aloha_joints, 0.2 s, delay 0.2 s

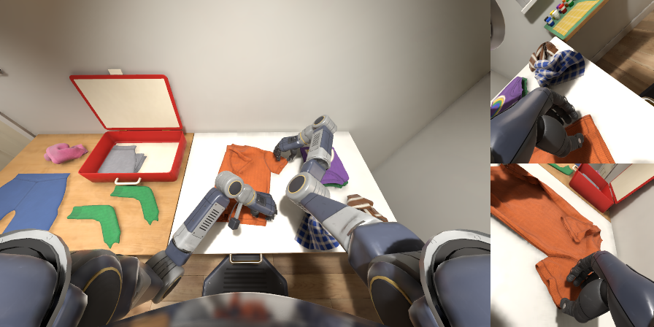R joints -5 52 43 43 3 -96 -103, 585 -187 797, 0 0 -100, 15 99 0, 28, tips 15 25 124, 21 68 125, 4 68 125, -13 69 122, -28 71 109. L joints 4 10 -41 99 37 -85 -55, 307 -65 797, 0 0 -100, 12 99 0, 24, tips 15 -27 125, 21 -67 126, 4 -67 125, -13 -68 122, -28 -70 110. Torso joints 579. Base. Head 0 54. Camera 107 -1 1430, 58 0 -82, 0 -100 0
[0.062, 0.168, -0.713, 1.734, 0.654, -1.490, -0.956, 0.25, 0.015, -0.027, 0.125, 0.021, -0.067, 0.126, 0.004, -0.067, 0.125, -0.013, -0.068, 0.122, -0.028, -0.070, 0.110, -0.092, 0.912, 0.748, 0.755, 0.060, -1.672, -1.797, 0.30, 0.015, 0.025, 0.124, 0.021, 0.068, 0.125, 0.004, 0.068, 0.125, -0.013, 0.069, 0.122, -0.028, 0.071, 0.109, 0.579, 0.000, 0.000, 0.000, 0.001, 0.950]

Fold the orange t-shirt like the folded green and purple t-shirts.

[0.061, 0.164, -0.715, 1.729, 0.649, -1.485, -0.958, 0.26, 0.015, -0.027, 0.125, 0.021, -0.067, 0.126, 0.004, -0.067, 0.125, -0.013, -0.068, 0.122, -0.028, -0.070, 0.110, -0.088, 0.914, 0.747, 0.742, 0.060, -1.664, -1.793, 0.30, 0.015, 0.025, 0.124, 0.021, 0.069, 0.125, 0.004, 0.069, 0.125, -0.012, 0.069, 0.122, -0.028, 0.071, 0.109, 0.579, 0.000, 0.000, 0.000, 0.003, 0.950]
